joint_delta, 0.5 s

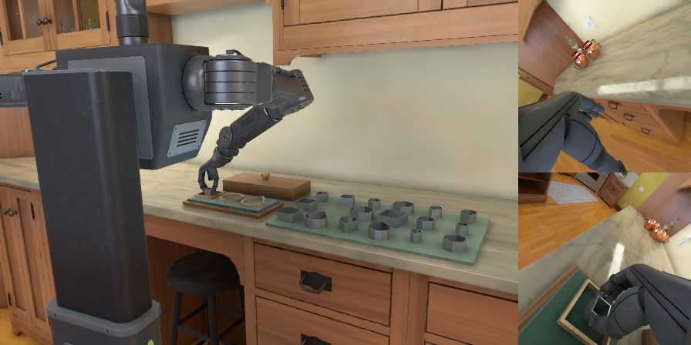R joints 87 6 -118 78 105 -24 -18, 486 120 47, 1 1 -100, 15 99 1, 20, tips 13 23 104, 20 55 105, 5 55 104, -8 35 47, -18 35 43. L joints 90 130 -93 132 58 -63 55, 268 541 200, 0 0 -100, -71 -70 0, 81, tips 13 10 103, 18 -89 104, 3 -90 105, -11 -90 102, -24 -88 86. Torso joints 844. Base. Camera -660 -617 403, 88 42 -22, 43 -90 -3

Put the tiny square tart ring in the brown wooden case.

R500501499501498502502509t500494500i500506500m500506500r500500500l500499501 B500500500
